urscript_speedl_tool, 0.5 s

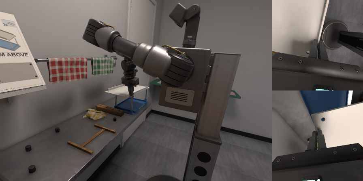R -58 282 1211, -12 96 -24, 87 -1 -49, 5. L -14 280 892, 13 97 22, 87 0 -49, 5. Base. Camera 487, 2 28 96, 100 -7 0

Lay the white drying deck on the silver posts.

speedl(in_tool([0.144, -0.054, -0.035, -0.01, -0.01, -0.10]), a=5) # right
rq_move(255) # right
speedl(in_tool([0.164, -0.028, 0.047, 0.05, 0.00, -0.10]), a=5) # left
rq_move(255) # left
set_base([0.000, 0.000, 0.000])
